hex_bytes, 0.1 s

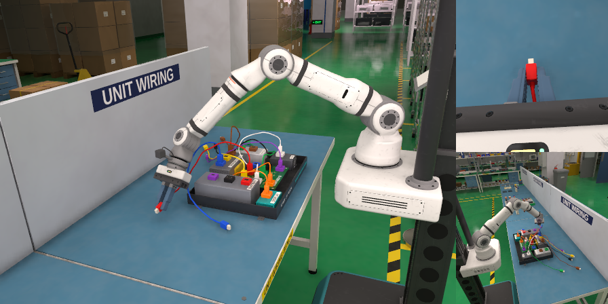R -231 590 1058, -36 77 -53, -83 0 57, 14. Base. Camera 636, -1 37 93, 100 4 0

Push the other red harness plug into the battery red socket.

7F27557288AD70E6E4FFF800800800
